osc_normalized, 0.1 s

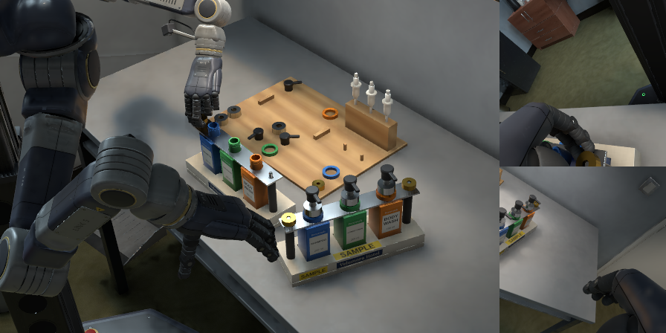R 269 -521 385, 0 0 -100, 98 20 0, 96, tips 15 -12 123, 21 106 124, 4 106 125, -13 107 122, -28 104 102. L 310 166 145, 0 0 -100, 45 89 0, 22, tips 15 -28 125, 24 -64 126, 6 -65 126, -10 -40 66, -22 -39 59. Base. Camera 212 -1287 1160, 10 77 -63, 98 -19 -7

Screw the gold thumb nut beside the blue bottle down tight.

[0.004, -0.002, -0.002, 0.000, 0.000, 0.000, -1.00, 0.000, 0.000, 0.000, 0.000, 0.000, 0.000, 0.000, 0.000, 0.000, 0.000, 0.000, 0.000, 0.000, 0.000, 0.000, 0.002, -0.001, -0.003, 0.000, 0.001, -0.275, 0.87, 0.003, -0.041, -0.011, -0.005, 0.018, -0.007, 0.000, 0.017, -0.012, 0.001, 0.002, -0.013, 0.002, 0.000, -0.009, 0.000, 0.000, 0.000]
